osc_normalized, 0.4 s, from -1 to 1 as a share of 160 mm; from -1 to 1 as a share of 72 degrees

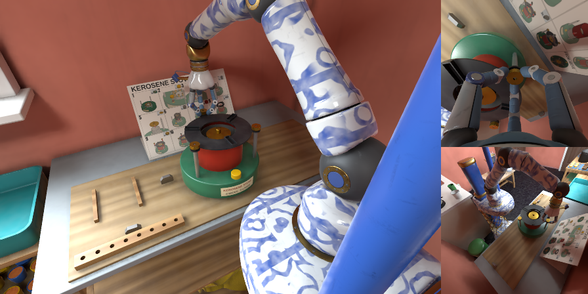R 602 51 986, 0 0 -100, 31 -95 0, 22, tips 0 -19 146, 17 10 146, -16 9 146. Base. Camera -107 336 1366, 73 -36 -58, -46 -89 -3

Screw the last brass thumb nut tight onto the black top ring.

[-0.004, 0.001, 0.000, -0.005, 0.000, -0.632, 0.90, 0.000, -0.014, 0.013, 0.016, 0.007, 0.009, -0.020, 0.006, 0.009, 0.000, 0.000, 0.000]
